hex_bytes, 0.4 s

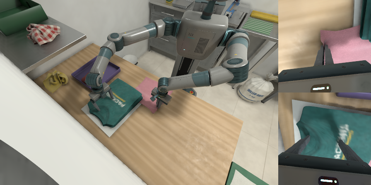R -255 782 450, 1 100 0, 65 -1 76, 118. L 134 823 444, -1 100 1, -77 -1 64, 4. Base. Camera 839, -1 82 57, 100 1 0

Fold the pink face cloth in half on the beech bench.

7FA7FE8028037F97F51498D55847DE81280F8BAFFF800800800
